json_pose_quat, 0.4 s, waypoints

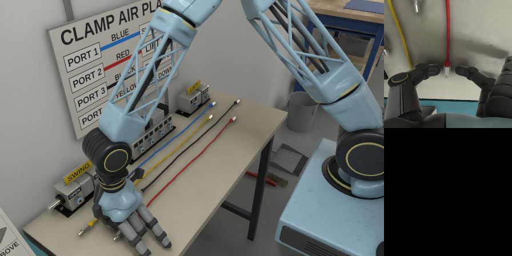R 529 371 11, 1 0 -100, -100 3 -1, 31, tips 0 -28 158, 30 125 156, 0 26 160, -30 125 156. Camera 90 716 726, 44 -68 -58, -84 -54 0
{"arm": {"position": [0.529, 0.371, 0.011], "rotation": [0.005, -0.698, 0.716, -0.002], "gripper": 0.031, "thumb": [0.000, -0.028, 0.158], "index": [0.030, 0.125, 0.156], "middle": [0.000, 0.026, 0.160], "ring": [-0.030, 0.125, 0.156]}}

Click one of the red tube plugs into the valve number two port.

{"arm": {"position": [0.529, 0.371, 0.002]}}
